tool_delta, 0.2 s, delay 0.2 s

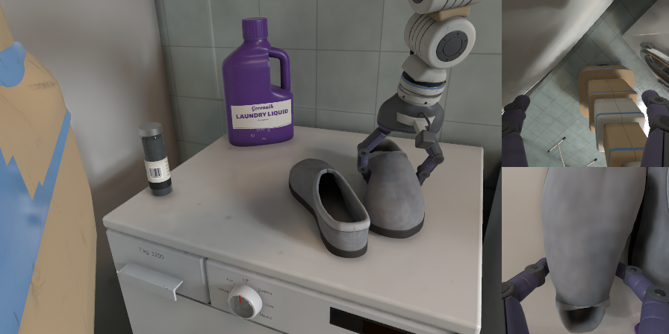R 213 316 593, -10 97 22, -98 -13 12, 65, tips 0 -46 146, 0 35 146. L -573 146 406, 0 100 0, 95 0 32, 126, tips 0 75 146, 0 -74 147. Camera 362, -3 43 90, 100 6 0

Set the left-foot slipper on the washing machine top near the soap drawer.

R499501491500500500479t500519498i500473493 L500500500500500500500
